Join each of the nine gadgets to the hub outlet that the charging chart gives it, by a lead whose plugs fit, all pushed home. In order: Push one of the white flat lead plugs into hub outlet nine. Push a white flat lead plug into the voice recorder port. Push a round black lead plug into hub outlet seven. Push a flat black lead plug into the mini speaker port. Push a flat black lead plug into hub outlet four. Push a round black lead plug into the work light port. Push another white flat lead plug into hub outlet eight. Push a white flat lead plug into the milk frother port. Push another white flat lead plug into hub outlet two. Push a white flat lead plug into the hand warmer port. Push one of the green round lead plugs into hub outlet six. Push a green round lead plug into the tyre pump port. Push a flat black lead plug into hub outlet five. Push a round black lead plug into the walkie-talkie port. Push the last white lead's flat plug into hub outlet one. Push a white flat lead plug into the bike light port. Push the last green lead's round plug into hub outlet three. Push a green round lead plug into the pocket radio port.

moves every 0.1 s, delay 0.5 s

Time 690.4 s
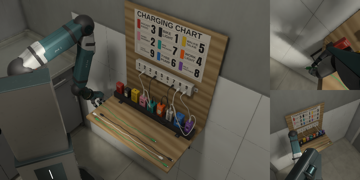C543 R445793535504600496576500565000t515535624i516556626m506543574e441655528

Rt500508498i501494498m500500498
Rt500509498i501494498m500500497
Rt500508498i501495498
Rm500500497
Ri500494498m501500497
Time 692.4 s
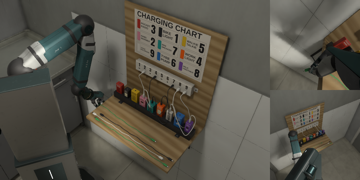C543 R445793535503600497576500565000t516536625i517551625m506544567e441655528

Rm500501502
hold
hold
hold
hold
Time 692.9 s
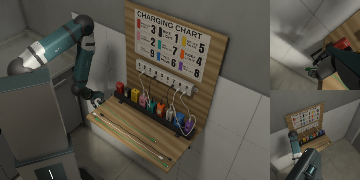C543 R445793535503600496576500565012t515528625i515566625m506543575e441655528

hold
Rm500501500
hold
hold
R500501500499498499500
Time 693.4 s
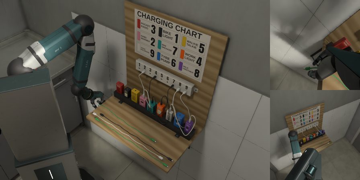C543 R445793535504600496576500565012t515528625i515566625m506543575e441655528

R499503501499495497500
R498504501498492495500
R497505501497490493500
R496505501497489492500m500499499
R496505501497489492500
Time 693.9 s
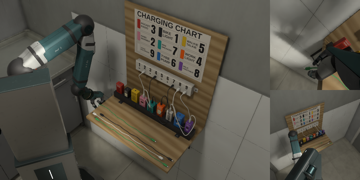C543 R445793535504600496576499565012t515528625i515566625m506544575e441655528

R497506501497489492500
R497506501497490492500
R497505501497492493500
R498503501498494495500
R499501501499497497500
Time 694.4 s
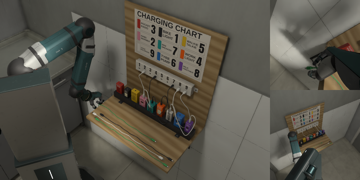C543 R444795535516598493564495577012t515528625i515566625m506544575e441659530

hold
R500500500
hold
Rt500506500i500495500
hold
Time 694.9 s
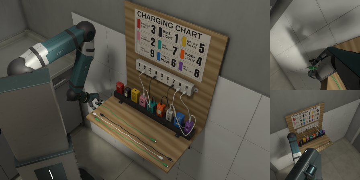C543 R443797535529595492551492586012t515528625i515565625m506543574e441666533

Rt500506500i500495500
Rt500506500i500495500
Rt500506500i500495500
Rt501503499i501497499
Rt501509497i502491497m500500498
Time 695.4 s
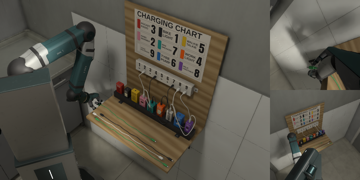C543 R443797535530595492550492586008t515530625i515563626m506543574e441666533

Rt501513496i502487496m500500497
Rt501513496m500500497
Rm500500497
Rt501509497i501492497m500500497
Rt502506498i501495498m500500497
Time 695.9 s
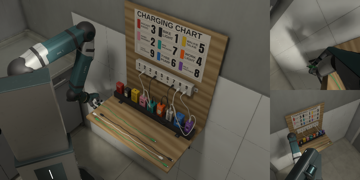C543 R443797535530595492550492586000t515536625i516559626m506543574e441666533

Rm500500497
hold
hold
hold
hold
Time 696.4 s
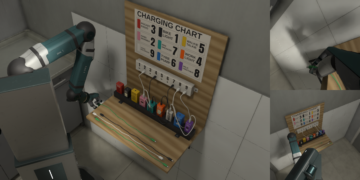C543 R443797535530595492550492586000t514536625i516557626m506544569e441666533

hold
Rt501509498i501492498
Ri501491498m500501498
Rt501510497
Rm500501498
Rm500500498
Rm500500498
hold
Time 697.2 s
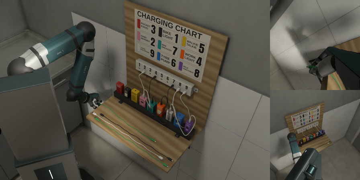C543 R443797535530595492550492586000t514536625i516557626m506544567e441666533

hold
Rt501505499i501496499
Rt500501500i500499500
Rt500498500i500502500
Rt500496500i499504500m500500501
Rt501491499i499510499m500500502
Rm500497504
Rt501496500i499505500m500499507
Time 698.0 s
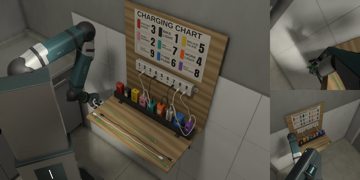C543 R443797535530595492550492586000t514536625i516557626m506545563e441666533

Rt501499500m500500504
Ri500499500m500500503
Rm500500502
R497499502500500501500m500500502
R492497507502500502500m500500502
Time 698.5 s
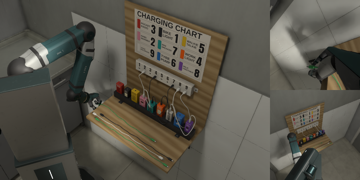C543 R443797535530595492550492586012t514528624i515566626m506544565e441666533

R488495510503500503500m500500502
R487495511503500504500i500499500m500500502
R489496508502500503500
R494499504m500501502
hold
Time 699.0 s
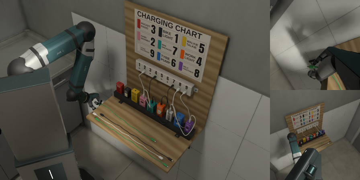C543 R443797535529595492550492586012t515528624i515566626m507543571e441666534

hold
R500500500500500500500
B504500500
B516500500
B532500503
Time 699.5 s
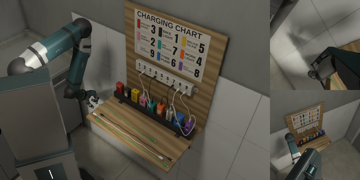C543 R438795540524597496551491586012t515528624i515566626m507543573e436664538

B545501510
B553501512
B555502509
B550502509
B539502507
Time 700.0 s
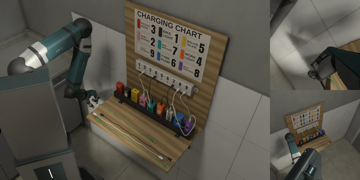C543 R438795541524597496552490585012t515528624i515566626m507544574e437664539

R500499499 B524502504
hold
hold
hold
hold
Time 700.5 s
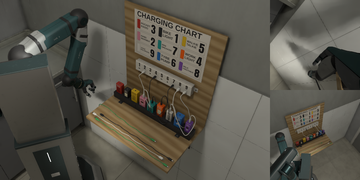C543 R429796567524597496551491586012t515528624i515566626m507544574e428664565

hold
hold
hold
hold
hold
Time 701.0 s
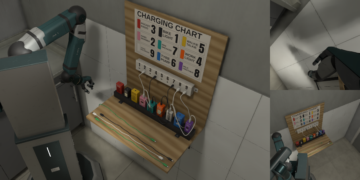C543 R427795573524597496550491586012t515528624i515566626m507544574e425664571

R502500493499501500500 B500500500
R505499486499503499500
R509498478498505499500
R511498472497507499500
R511499468497508499500
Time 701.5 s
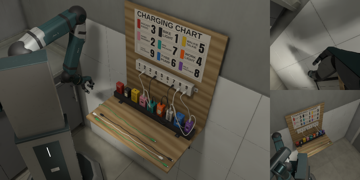C543 R427795573524597496550491586012t515528624i515566626m507544574e426664571

R512499467497508499500
R513498468497508499500
R513498468496508499500
R512498467496509500500
R512498468497509500500
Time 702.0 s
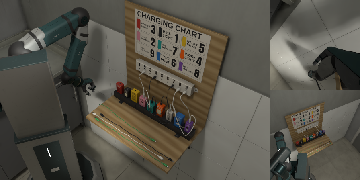C543 R430795565525596492556493582012t515528624i515566626m507544574e431664565

R510499474497507500500
R508499481498505500500
R505499489
hold
hold
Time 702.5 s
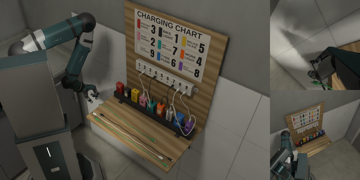C543 R436794547524595482568497573012t515528624i515566626m507544574e440664550

R500500499500500500500
hold
hold
hold
hold
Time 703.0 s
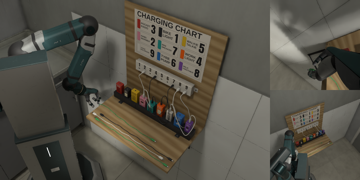C543 R439794539522595478574498568012t515528624i515566626m507544574e444663542

hold
R501501500
R503502499499500500500
R504504498
R506504497499500500500
R506504497499500500500
R506504497499500500500
R506505497499500500500
R506505497499500500500
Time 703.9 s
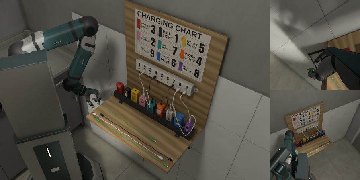C543 R440794538522595477574499568012t515528624i515566626m507544574e444663541

R505504498499500501500
R503503498
R502501499
hold
hold
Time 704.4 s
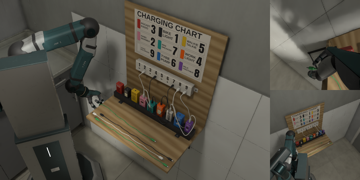C543 R443797537522594475574500567012t515528624i515566626m507544574e445664539

hold
R499500500
R499499500
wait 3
Rt500505500i500494500
hold
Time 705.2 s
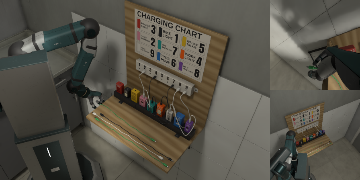C543 R444798536522594474574502567012t515528624i515566626m507544574e445664538

Ri501493500
Rt500504500i501493500
Rt500504500i501493500
Rt500504500i501493499
Rt500502499i500495498
Rt501506498i501493497m500500498
Rt502511496i502490496m500500497
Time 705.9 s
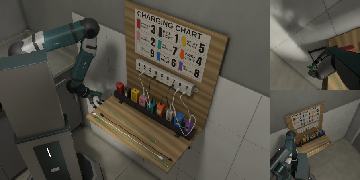C543 R444797536522594474574502567005t515532624i515560626m507544574e445664538

Rm500500497
Rt502511497m500500497
Rt501511497m500500497
Rm500500497
Rm500500497
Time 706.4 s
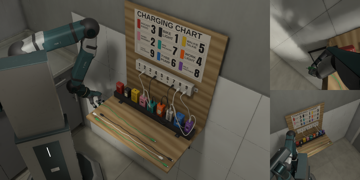C543 R444797536522594474574502567001t515533624i516554626m507544574e445664538

hold
Rm500500497
hold
Rt502511497m500500497
hold
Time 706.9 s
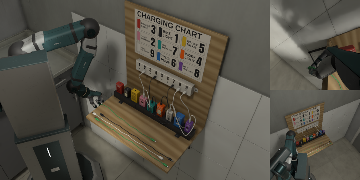C543 R444797536522594474574502567000t515534624i517554625m507544569e445664538

hold
R499495501500500501500t502513496i501488496m500501498
R499490501500500502500i502488496
R500484501499500504500i502487495
R500479501498500505500
R500475501498499506500
R500473502498499506500
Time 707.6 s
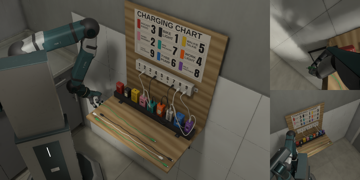C543 R444797536521594474574502567000t515534624i517554626m507544564e445664538

R502467503498499507500
R504462504497499508500
R505456506497499510500
R506453508497499510500
R507451508497498510500
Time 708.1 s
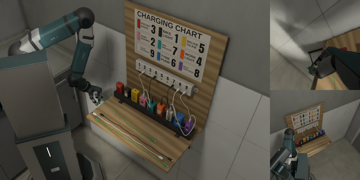C543 R444787537514595472573509568000t515534624i516554626m507545562e441650537

R508450508496498510500
R509450509496498510500
R509452509497499509500
R507461507497499508500
R505472505498499506500
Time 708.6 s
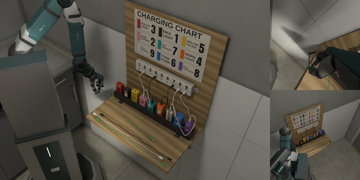C543 R446765540500594467569524568000t515534624i516554626m507545562e423622533

R504485503
R502495501
R501499500500500501500
hold
Rt503513496i502488496
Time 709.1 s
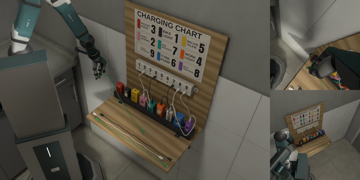C543 R449741544487591461562538569000t515534624i516554626m507545562e401606526

hold
hold
B492500500
B478500500
B462500501
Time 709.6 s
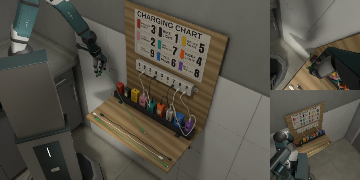C543 R449739544485591461561540568000t515534624i516554626m507545562e398605525

B451500501
B446500501
B448500500
B456500500
B469500500
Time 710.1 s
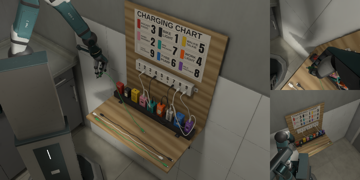C543 R451739539485591460561540568000t515535624i516554626m507545562e400605521

B486500501
hold
hold
R500500500500500500500
hold
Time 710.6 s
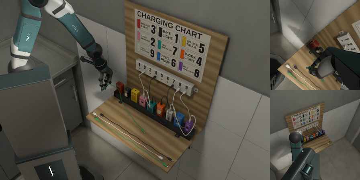C543 R460739514485591461561540568000t515535624i516554626m507545562e408605497

hold
hold
hold
hold
hold
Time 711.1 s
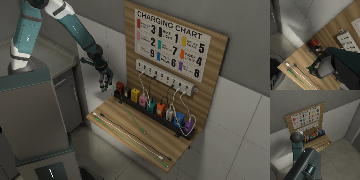C543 R460739512485591461561540568000t515535624i516554626m507545562e409605494

hold
hold
hold
hold
R502488498500501500500
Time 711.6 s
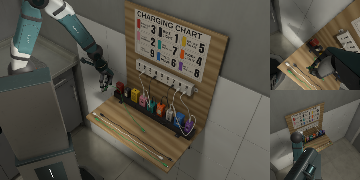C543 R460739512485591461561540568000t515535624i516554626m507545562e409605494

R505474495500502499500
R509459492501503498500
R511448489501504498500
R512443489501505498500
R513442488501505498500
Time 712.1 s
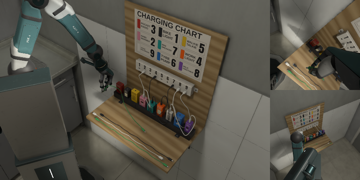C543 R460738512485591461561540568000t515535624i516554626m507545562e409605494

R513442488500504498500
R513442487500504498500
R513442487500504498500
R513442487500504498500
R513443487500504498500
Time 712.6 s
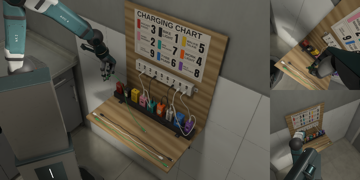C543 R465714508486592463568536564000t515535624i516554626m507545562e392599486

R513443487500504498500
R510445485500504497500
R507448482501505496500
R502452478501506493500
R499457475501506492500
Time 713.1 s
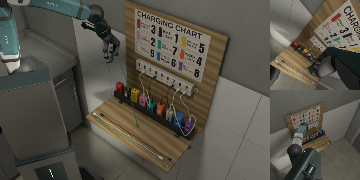C543 R472683503487593465573532560000t515535624i516554626m507545562e378598481

R497466478501506492500
R498476483500504494500
R499488490500502497500
R500497495
hold
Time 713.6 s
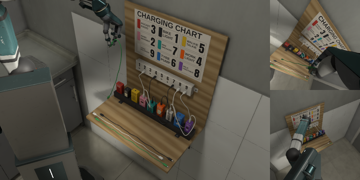C543 R475655494493594468581524553000t515535624i516554626m507545562e371598480

hold
hold
hold
R500500500500500500500
B504500504
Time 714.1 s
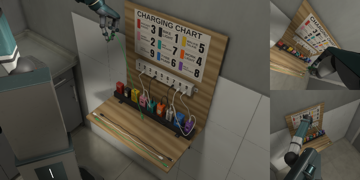C543 R475646488498595469585518549000t516535624i516554626m507545562e365598480

B517500514
B533501528
B544501537
R498499505 B546502539
B539501533
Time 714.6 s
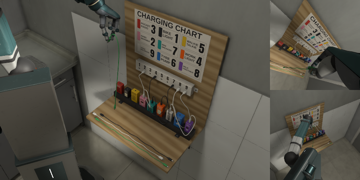C543 R475647488498595469585518549000t516535624i516554626m507545562e365598480

R501500496 B524501520
R502500496 B508500504
B500500489
B499500474
B500500461
